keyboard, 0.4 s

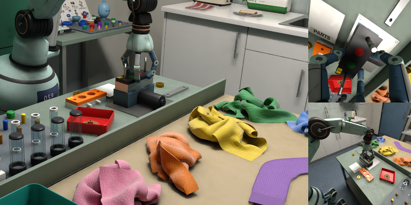R -24 469 1462, 0 100 -1, 81 0 -59, 64, tips 0 -46 146, 30 21 146, -30 21 145. Base. Camera 570, 2 36 93, 100 -6 0

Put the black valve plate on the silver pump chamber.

> d1 x1 thumb 0 -17 2 index 8 9 3 middle -9 8 3
